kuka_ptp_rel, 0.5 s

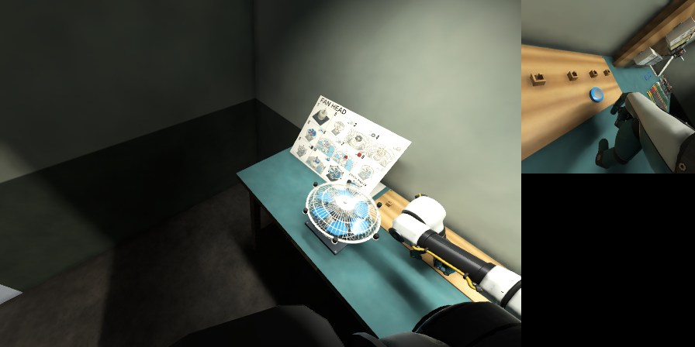R joints -26 61 98 38 -102 137, 179 -596 38, -13 7 -99, -64 -77 2, 32, tips 16 14 108, 16 80 109, 6 44 74, -10 40 66, -21 39 59. Torso joints 430. Base. Head -15 46. Camera 69 -27 708, 67 -18 -72, -26 -97 0

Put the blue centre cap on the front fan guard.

PTP_REL {A1 9.51, A2 -1.74, A3 -20.31, A4 3.28, A5 3.92, A6 6.11}
GRIP(32.2)
